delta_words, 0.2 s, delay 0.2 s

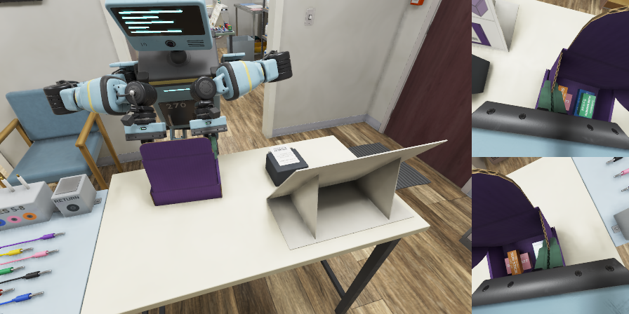R -280 465 562, 4 87 -49, -100 1 -8, 2. L -85 466 591, 11 88 -47, -98 1 -21, 2. Base. Camera 618, -2 62 78, 100 2 0

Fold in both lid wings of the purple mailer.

R left 2 down 13 away 16 tipnear 11 tipright 1 close 2 L left 4 down 12 away 16 tipnear 12 tipright 2 close 2 B500500500
